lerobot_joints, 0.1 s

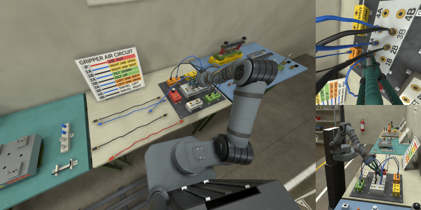R joints 97 -76 35 105 79 21 -81, 584 -260 103, 66 9 -75, -26 -91 -33, 12. Torso joints 736. Base. Head -13 55. Camera 11 153 709, 56 -13 -82, -22 -98 0
{"j1.pos": 97.0, "j2.pos": -76.5, "j3.pos": 35.1, "j4.pos": 104.7, "j5.pos": 78.8, "j6.pos": 21.2, "j7.pos": -80.8, "grip.pos": 9, "t1.pos": 736.1, "forward.pos": 0.0, "left.pos": 0.0, "turn_left.pos": 0.0, "pan.pos": -12.6, "tilt.pos": 55.0}

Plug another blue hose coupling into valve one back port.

{"j1.pos": 97.8, "j2.pos": -77.4, "j3.pos": 36.6, "j4.pos": 103.9, "j5.pos": 80.0, "j6.pos": 21.2, "j7.pos": -82.0, "grip.pos": 0, "t1.pos": 736.0, "forward.pos": 0.0, "left.pos": 0.2, "turn_left.pos": 0.0, "pan.pos": -12.6, "tilt.pos": 55.0}
